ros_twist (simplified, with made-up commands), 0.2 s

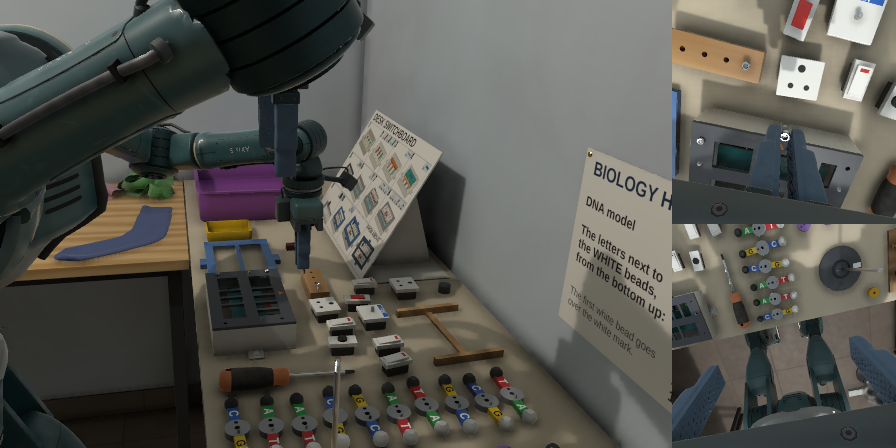R 349 -50 389, 0 0 -100, 0 -100 0, 110. L 446 276 110, 1 0 -100, 0 -100 0, 8. Base. Camera 244 -726 562, 24 91 -35, 97 -24 4

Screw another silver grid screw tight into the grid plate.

right_twist: {linear: {x: 0.000, y: 0.000, z: 0.000}, angular: {x: 0.00, y: 0.00, z: 0.00}}
right_gripper: {position: 0.110}
left_twist: {linear: {x: -0.054, y: -0.101, z: -0.001}, angular: {x: 0.01, y: -0.02, z: 1.98}}
left_gripper: {position: 0.000}
cmd_vel: {linear: {x: 0.000, y: 0.000}, angular: {z: 0.00}}
